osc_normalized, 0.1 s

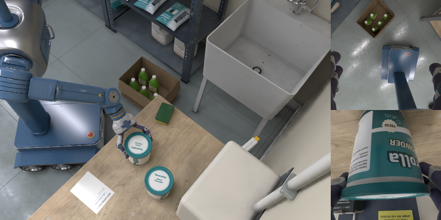R 568 -485 114, 41 -54 -73, 80 61 0, 95, tips 0 -58 146, 12 53 147, -12 55 146. L 548 225 321, 0 0 -100, 0 -100 0, 126, tips 0 75 145, 12 -74 147, -12 -74 147. Camera 613 -935 1223, 6 48 -88, 100 -7 3

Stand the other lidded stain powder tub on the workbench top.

[0.002, -0.002, -0.020, 0.000, 0.000, 0.000, -0.28, 0.000, 0.000, 0.000, 0.000, 0.000, 0.000, 0.000, 0.000, 0.000, 0.000, 0.000, 0.000, 0.000, 0.000, 0.000, -1.00, 0.000, 0.000, 0.000, 0.000, 0.000, 0.000, 0.000, 0.000, 0.000]
